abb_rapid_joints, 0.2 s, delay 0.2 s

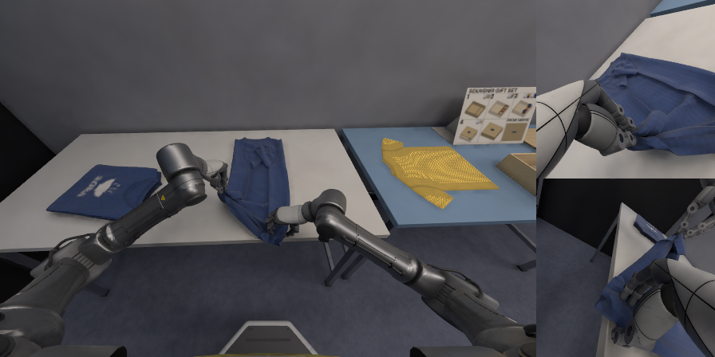R joints 20 36 -44 125 53 -63 -15, 462 -44 21, 3 15 -99, 21 97 15, 42, tips 14 21 134, 25 80 135, 7 79 136, -11 80 132. L joints 30 40 -36 132 31 -93 44, 560 163 152, 0 0 -100, -95 31 0, 0, tips 17 -41 135, 26 -54 136, 8 -51 135, -11 -51 131. Torso joints 746. Base. Head 0 46. Camera 135 0 646, 69 0 -72, 0 -100 0
T_ROB_R: MoveAbsJ [20.0,35.8,-44.1,125.3,53.5,-63.4,-15.4], vmax, fine, tool0;
T_ROB_R: g_MoveTo 41.9;
T_ROB_R: Set_thumb [13.8,21.2,133.8];
T_ROB_R: Set_index [25.2,79.7,135.1];
T_ROB_R: Set_middle [6.8,78.8,135.5];
T_ROB_R: Set_ring [-11.2,79.9,131.6];
T_ROB_L: MoveAbsJ [30.1,40.0,-35.7,132.0,30.7,-92.6,44.4], vmax, fine, tool0;
T_ROB_L: g_MoveTo 0.0;
T_ROB_L: Set_thumb [16.9,-41.1,135.2];
T_ROB_L: Set_index [25.6,-54.5,135.8];
T_ROB_L: Set_middle [7.8,-50.8,134.7];
T_ROB_L: Set_ring [-11.3,-51.1,131.1];
Set_torso [746.1];
Set_base [0.0,0.0,0.0];
Set_head [0.1,46.1];

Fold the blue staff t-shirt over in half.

T_ROB_R: MoveAbsJ [19.9,35.7,-44.1,125.2,53.5,-63.2,-15.5], vmax, fine, tool0;
T_ROB_R: g_MoveTo 29.6;
T_ROB_R: Set_thumb [15.1,26.1,133.8];
T_ROB_R: Set_index [25.3,74.0,135.2];
T_ROB_R: Set_middle [6.8,70.6,135.5];
T_ROB_R: Set_ring [-11.2,70.0,131.5];
T_ROB_L: MoveAbsJ [30.2,40.0,-35.7,132.0,30.7,-92.6,44.4], vmax, fine, tool0;
T_ROB_L: Set_thumb [22.9,-83.0,113.2];
T_ROB_L: Set_index [18.6,-30.0,123.4];
T_ROB_L: Set_middle [5.6,-40.4,128.2];
T_ROB_L: Set_ring [-11.3,-52.1,131.3];
Set_head [0.2,46.1];
